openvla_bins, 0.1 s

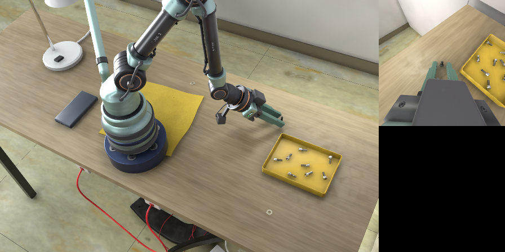R 251 -20 1215, 77 33 55, 13 76 -63, 24. Camera 980, -11 -62 -78

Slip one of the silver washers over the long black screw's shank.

123 128 124 127 124 133 77
